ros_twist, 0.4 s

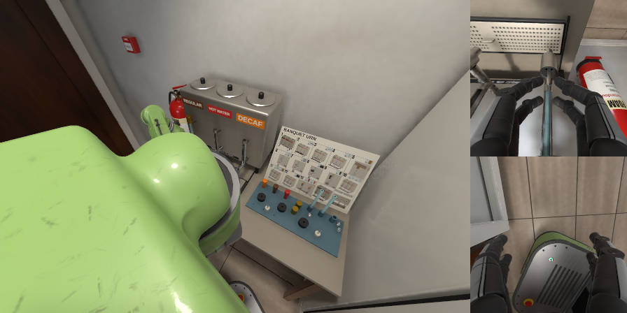R 224 -234 436, -3 -15 -99, -89 -45 9, 126, tips 18 -74 147, 18 74 147, -18 74 147, -18 -74 147. L 211 796 932, 44 24 -87, -48 88 0, 16, tips 19 16 147, 18 -16 147, -18 -16 147, -18 16 147. Base. Head 58 46. Camera 73 71 1517, 37 59 -72, 85 -53 0

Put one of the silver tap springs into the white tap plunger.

right_twist: {linear: {x: 0.000, y: 0.000, z: 0.000}, angular: {x: 0.00, y: 0.00, z: 0.00}}
right_gripper: {position: 0.126}
right_thumb: {thumb_x: 0.000, thumb_y: 0.000, thumb_z: 0.000}
right_index: {index_x: 0.000, index_y: 0.000, index_z: 0.000}
right_middle: {middle_x: 0.000, middle_y: 0.000, middle_z: 0.000}
right_ring: {ring_x: 0.000, ring_y: 0.000, ring_z: 0.000}
left_twist: {linear: {x: 0.027, y: -0.052, z: 0.082}, angular: {x: -0.03, y: 0.07, z: 0.00}}
left_gripper: {position: 0.024}
left_thumb: {thumb_x: 0.000, thumb_y: 0.010, thumb_z: 0.000}
left_index: {index_x: 0.000, index_y: -0.009, index_z: -0.001}
left_middle: {middle_x: 0.000, middle_y: -0.009, middle_z: 0.000}
left_ring: {ring_x: 0.000, ring_y: 0.010, ring_z: 0.000}
cmd_vel: {linear: {x: 0.000, y: 0.000}, angular: {z: 0.000}}
head: {pan: 0.00, tilt: 0.00}
